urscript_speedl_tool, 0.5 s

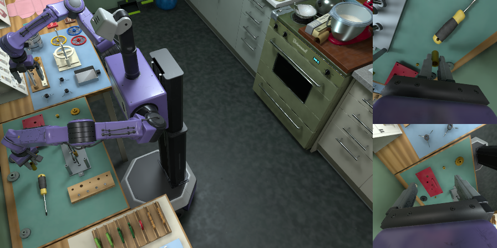R -739 1048 1082, 0 100 0, 98 0 20, 94. L -680 1205 699, -9 99 5, -58 -1 -81, 19. Base. Camera 1309, 1 79 61, 100 -1 0

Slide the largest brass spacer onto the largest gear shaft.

speedl(in_tool([0.000, 0.000, 0.000, 0.00, 0.00, 0.00]), a=5) # right
rq_move(0) # right
speedl(in_tool([-0.021, -0.234, -0.070, 0.04, 0.00, 0.45]), a=5) # left
rq_move(255) # left
set_base([0.000, 0.000, 0.000])
